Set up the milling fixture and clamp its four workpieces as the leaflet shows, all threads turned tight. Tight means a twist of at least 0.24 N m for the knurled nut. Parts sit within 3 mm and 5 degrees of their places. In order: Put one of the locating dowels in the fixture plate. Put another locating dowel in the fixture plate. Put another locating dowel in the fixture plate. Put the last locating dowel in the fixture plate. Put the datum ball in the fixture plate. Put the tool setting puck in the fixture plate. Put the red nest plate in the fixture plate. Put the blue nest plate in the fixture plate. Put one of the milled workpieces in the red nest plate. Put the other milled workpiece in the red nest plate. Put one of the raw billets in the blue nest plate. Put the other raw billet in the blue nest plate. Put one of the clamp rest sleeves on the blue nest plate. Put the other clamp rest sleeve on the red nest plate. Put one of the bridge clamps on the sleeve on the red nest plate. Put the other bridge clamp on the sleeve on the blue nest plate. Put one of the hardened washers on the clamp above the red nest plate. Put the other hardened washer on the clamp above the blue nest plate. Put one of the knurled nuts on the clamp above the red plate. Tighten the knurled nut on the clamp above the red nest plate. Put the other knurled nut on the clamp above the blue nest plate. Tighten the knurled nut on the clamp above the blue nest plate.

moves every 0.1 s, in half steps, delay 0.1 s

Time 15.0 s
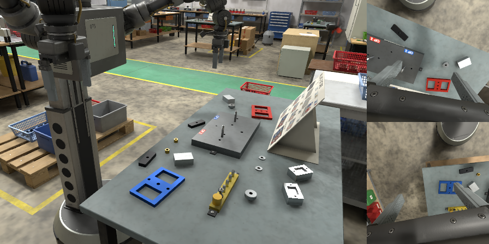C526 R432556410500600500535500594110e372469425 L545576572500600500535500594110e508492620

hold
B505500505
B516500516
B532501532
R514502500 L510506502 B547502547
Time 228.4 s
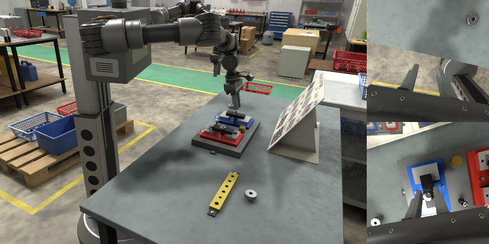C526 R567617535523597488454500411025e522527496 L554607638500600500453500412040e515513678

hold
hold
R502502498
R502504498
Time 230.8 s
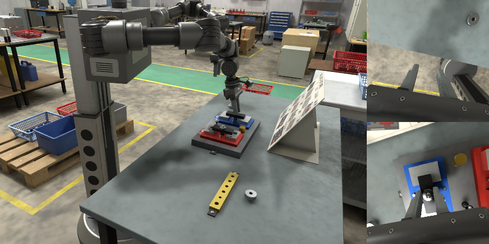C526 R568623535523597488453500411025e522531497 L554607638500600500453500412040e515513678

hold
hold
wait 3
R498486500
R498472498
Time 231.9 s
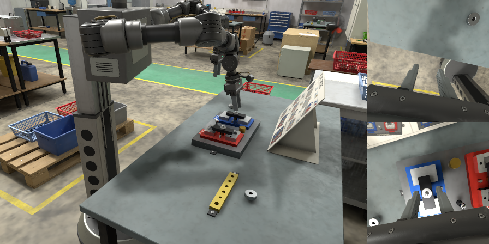C526 R567615533523597488456500410036e523525493 L554607638500600500453500412040e515513678

R493506390502470506500e495482382
R491512384504468508500e489490382
R489514384502468508500e481494382
R491514386502470508500e476496394
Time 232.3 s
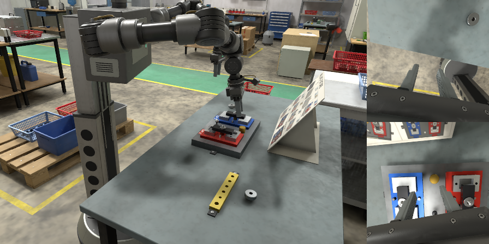C526 R566615510520598495477500403052e521521465 L554607637500600500453500412040e515514678

R491514386502470508500
R491514386502468508500
R491512386500468506500
R491512384498468506500
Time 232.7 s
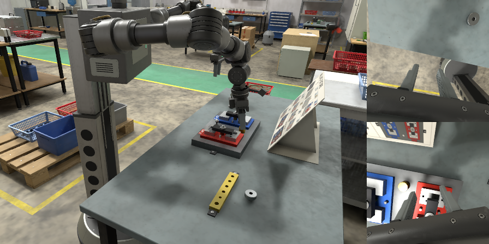C526 R564618487516599500499500400052e514521446 L554607638500600500453500412040e515514678

R491512384500470508500
R491514386500470508500
R491514384498468506500
R491514384498468506500e468514448
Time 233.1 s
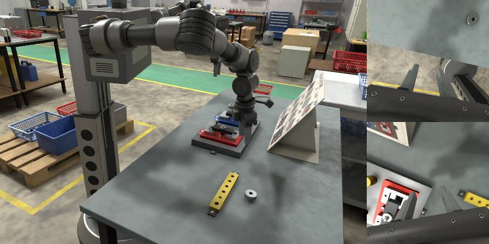C526 R562621463510599502520500402052e507522433 L554607638500600500453500412040e515514678

R491512384498468506500e470526452
R491514384498470508500e474526460
R491514384496468506500e482524474
R491512386496468506500e484524476
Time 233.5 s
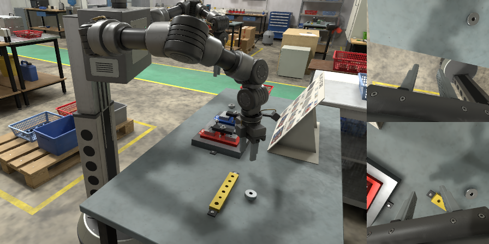C526 R560623443506600503539501408052e503525426 L554607638500600500453500412040e515514678

R490512394496470506500e490530484
R492512404496474506500e498530494
R494516422496480504500e504526500
R496518440496484502500e504524504
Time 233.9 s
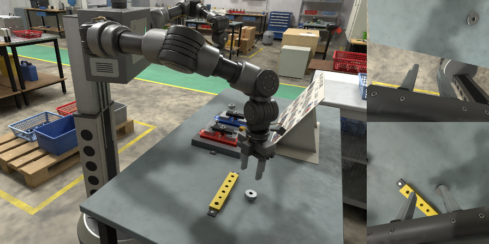C526 R558626418501600501559501419052e501532423 L554607638500600500453500412040e515514678

R498520464498490502500e508518508
R498520482498494500500e506516506 Le500500498
R500510494
hold
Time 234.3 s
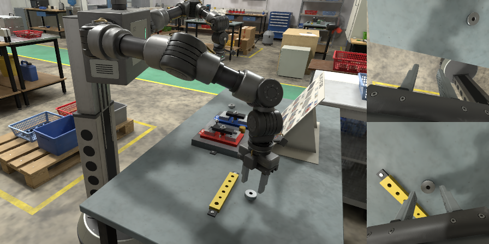C526 R558630412500600500564500423052e502535424 L554607638500600500453500412040e515514678

R498504500
hold
hold
R500510502
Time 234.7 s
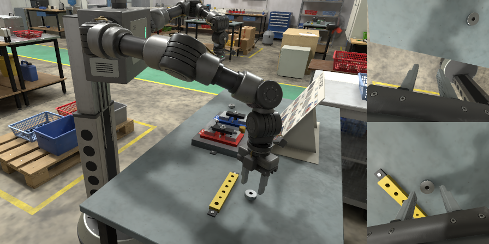C526 R558631412500600500564500423052e502536423 L554607638500600500453500412040e515513678

R500524504
R500536504
R500540502
R500534500
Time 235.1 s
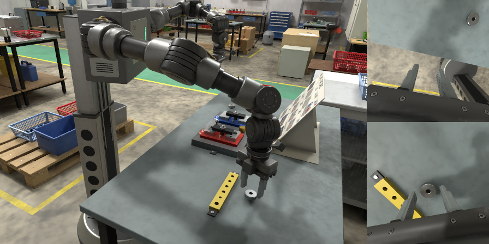C526 R558637412500600500564500423052e503540425 L554606638500600500453500412040e515513678

R498524500
R500510500500500500500
hold
hold
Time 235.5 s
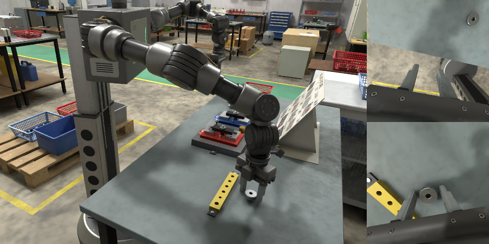C526 R558640412500600500564500423052e503542426 L554606638500600500453500412040e515513678

R500500500500500500460
R500500500500500500460
R500500500500500500460
R500498500500500500463
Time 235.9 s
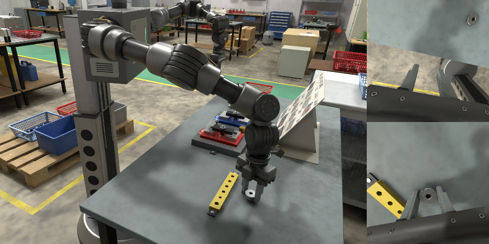C526 R558640412500600500564500423035e503542426 L554607638500600500453500412040e515513678

hold
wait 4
R500486500
R500472502
R498450514500496500500
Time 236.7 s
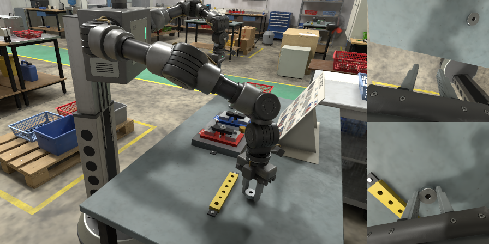C526 R558637412500600500564500423035e503540425 L554607637500600500453500412040e515513678

R494436534500490500500
R490440564500480500500
R486456590500472502500
R483470608500468502500
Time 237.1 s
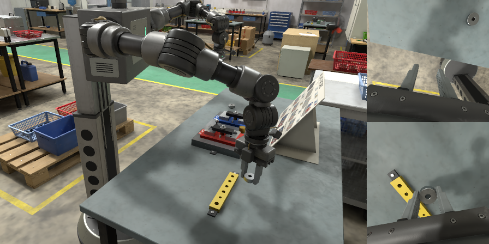C526 R556627424500600499573499432035e500531422 L554606637500600500453500412040e515513678

R485476612502466502500
R485480612502466500500
R483480610502466500500
R483478610500466500500
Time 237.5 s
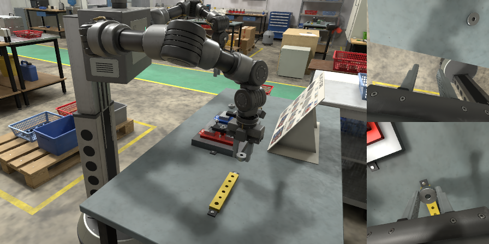C526 R553622446500600500587500451035e502526425 L554607638500600500453500412040e515513678

R483476610500466502500
R485478612500466502500
R485480612502466502500e530476550
R485478610502466500500
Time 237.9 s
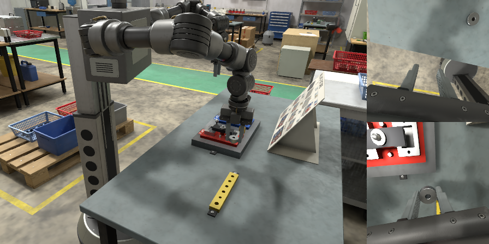C526 R550618469500600500596500473035e508522434 L554607638500600500453500412040e515513678

R484478606500466500500
R484480598500468500500
R488484586500472500500
R492492570502478500500
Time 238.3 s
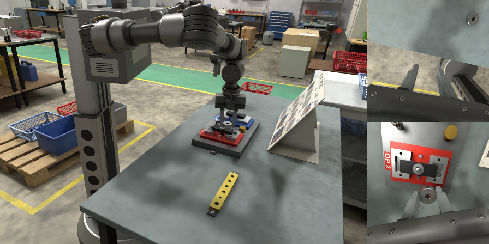C526 R547614489500600499600500495035e514519445 L554607638500600500453500412040e515513678

R492502554502484500500
R494512534500490500500
R496514518500494500500
R500510506
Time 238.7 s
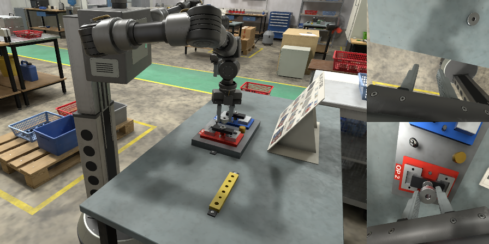C526 R546616497500600500600500504035e516520451 L554607638500600500453500412040e515513678

R500504500
hold
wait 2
R498500500
R498504500
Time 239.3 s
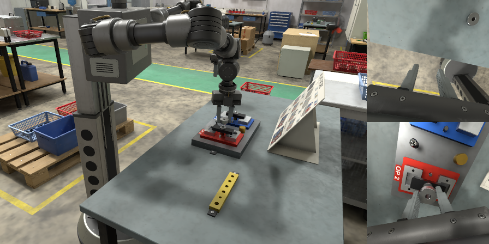C526 R546616497500600500600500504035e516520451 L554607638500600500453500412040e515513678

R498508500
R500512500
R500512500
R500512500
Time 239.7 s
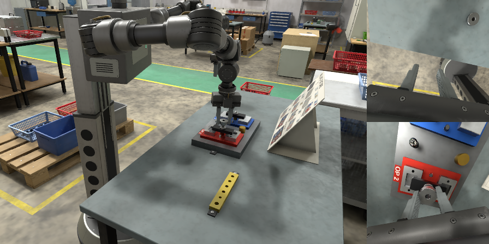C526 R546619497500600500600500504035e517522451 L554607638500600500453500412040e515513678

hold
hold
R500502500500546500500
R500502500500590500500
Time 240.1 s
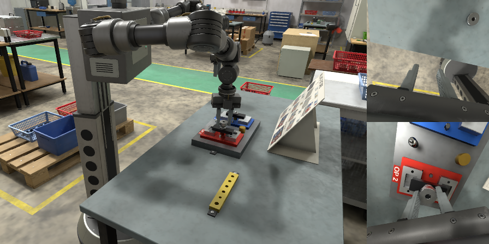C526 R546619497500600500600500494035e517523451 L554607638500600500453500412040e515513678

R498502500500614500500
R498502500500614500500e500514496
R498502500500616500500e500500500
R498502500500616500500
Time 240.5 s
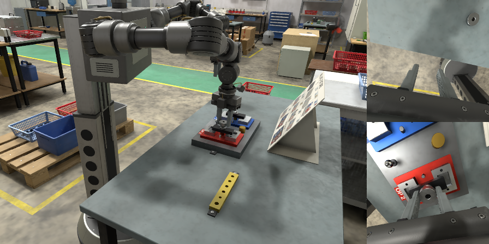C526 R546619497500600500565500424035e517525450 L554607638500600500453500412040e515513678

R498502502500616500500e500498500
R498502502500616500500e500496500
R498502502500616500500
R496502502500616500500e500502500
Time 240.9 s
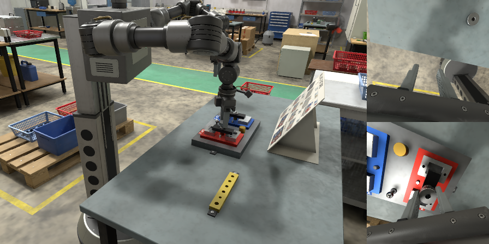C526 R546619497500600500490500400035e517526450 L554606637500600500453500412040e515513678

R496502502500614500500
R496502502500614500500e500496502
R498502504500616500500e502498506
R498502504500616500500
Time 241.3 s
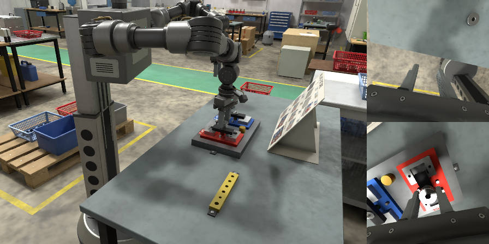C526 R546619496500600500422500438035e517525450 L554606637500600500453500412040e515513678

R498502504500616500500e502504504
R498502504500616500500e500498500
R498502506500614500500 L498500502
R500502506502614500500e500502500
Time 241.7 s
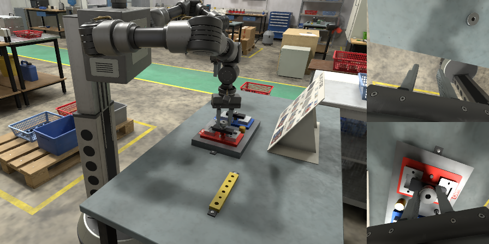C526 R546619496500600499401500514035e517526450 L554607638500600500453500412040e515514678

R500502506502614500500
R500502506502616500500e500492502
R500502506500616498500
R500502506500616498500e500506498
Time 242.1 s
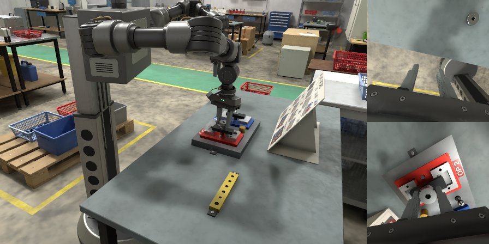C526 R546620497500600499441500581035e517525450 L554606638500600500453500412040e515514678

R502502504500616498500
R502502504500608498500
R502502502500572500500 L502500500
L502500500
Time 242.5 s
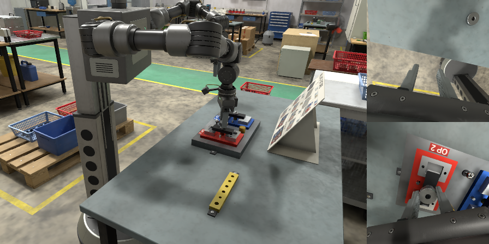C526 R546620497499600500507501600035e517529449 L554606638500600500453500412040e515513678

hold
hold
R502502502500500500511
hold
hold
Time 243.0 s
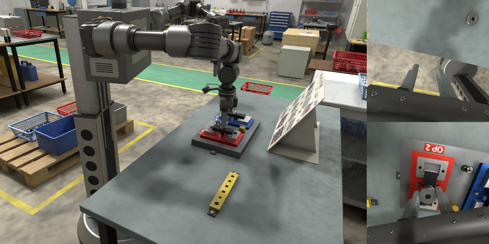C526 R546620497499600500510500600037e517529449 L554606638500600500453500412040e515513678

hold
hold
hold
hold
hold
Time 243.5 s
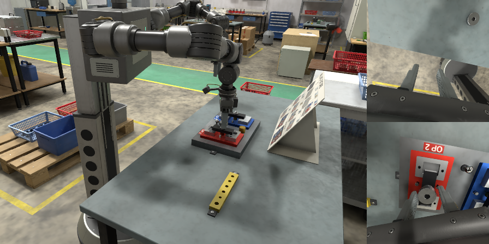C526 R546620497499600500509501600046e517530449 L554606638500600500453500412040e515513678

R500500500500476500500
R500500500502436500500e500484504
R500500500502404500500
R498498498500390500500
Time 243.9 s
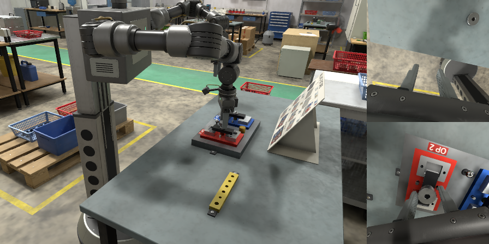C526 R546620497499600500481500598046e517527450 L554606638500600500453500412040e515513678

R498500498500388500500
R500498500500388500500e500476506
R500500500500390500500
R500498500500388500500e500472510
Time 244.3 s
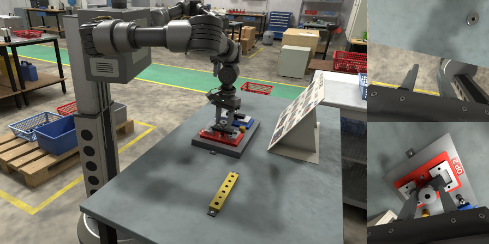C526 R546620497500600500417500556046e517523451 L554606638500600500453500412040e515513678

R498500500500388500500
R500500500500388500500
R500500500500390500500e500476512
R500498498500390500500
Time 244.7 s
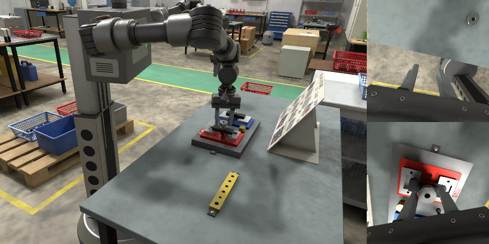C526 R546620497500600500402500482046e517518453 L554606638500600500453500412040e515513678

R500498500500388500500
R500500500500388500500e500476514
R500500500500390500500
R500500500500390502500e500494504
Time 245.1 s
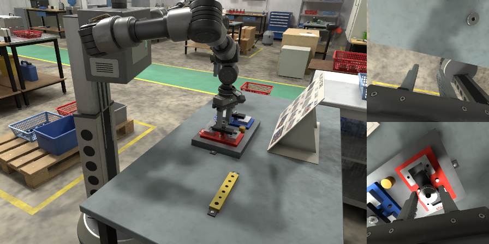C526 R546620497500600500443500418046e517513456 L554606638500600500453500412040e515513678

R500500500502388502500
R500500498502388500500e498504492
R500498498500388500500
R498500500500390500500e500502498
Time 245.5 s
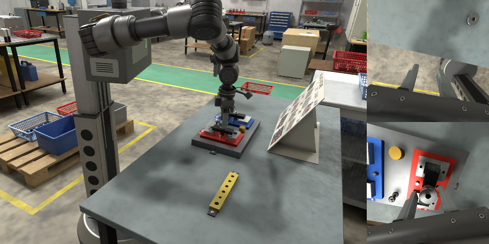C526 R546620497500600500518500402046e517514456 L554606638500600500453500412040e515513678

R500498502500390500500
R500500500500388500500e500506494
R500498500500388500500
R500500498502388500500e500504498
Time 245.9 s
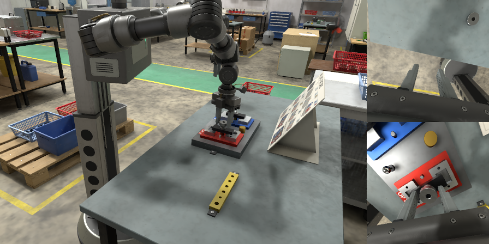C526 R546620497500600500582500443046e517514456 L554606638500600500453500412040e515513678

R500500500500390500500e500504498
R498500500500388500500
R498498500500388500500e500500500
R500498500500390500500
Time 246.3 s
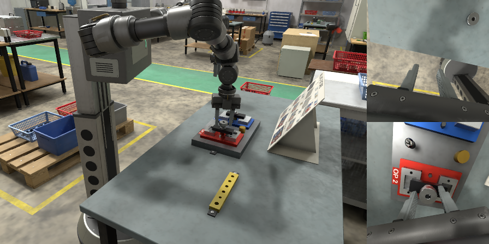C526 R546620497500600500599500517046e517513456 L554606638500600500453500412040e515513678

R500502500500412502500
R500500500500452502500
R500500500500486500500
hold
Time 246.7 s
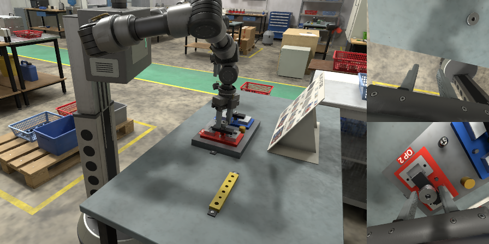C526 R546620497499600500578501562046e517512457 L554606638500600500453500412040e515513678

R500500500500502500460
R500500500500500500460
R500500500500500500460
R500500500500500500464
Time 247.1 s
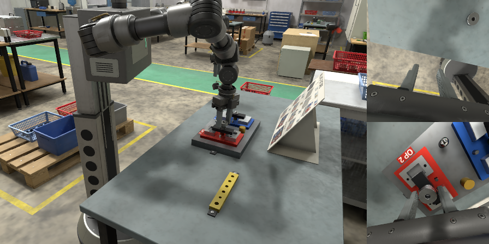C526 R546620497500600500578500562035e517512457 L554606638500600500453500412040e515513678

hold
hold
R500500500500526500500
R500500500500570500500
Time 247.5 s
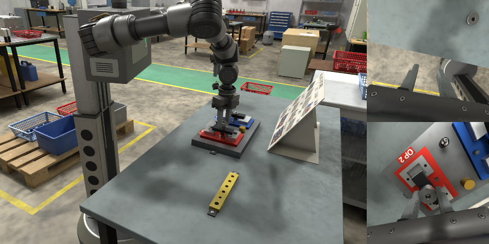C526 R546620497500600500582501557035e517513457 L554606638500600500453500412040e515513678

R500500500500604500500
R500500500500616498500
R500500500500618498500
R500500500500620500500
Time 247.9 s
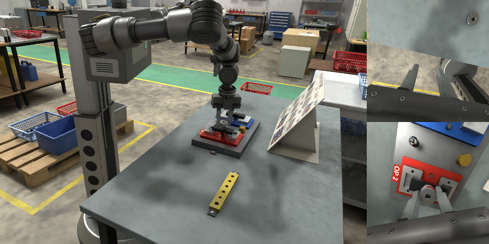C526 R546620497500600500599500485035e517518454 L554606638500600500453500412040e515513678

R500500500500620500500
R498500500500618498500
R498500500500620498500e498518488
R498500500500618500500
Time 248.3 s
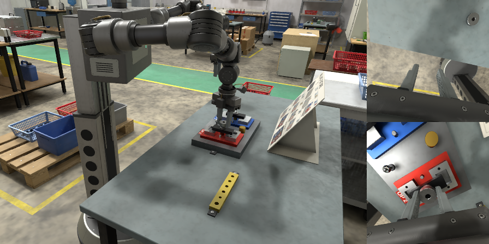C526 R546620497500600500555500416035e517523451 L554607638500600500453500412040e515513678

R498500500500618500500
R498500500500620500500
R498500500500620500500e500502500
R498500502500618500500
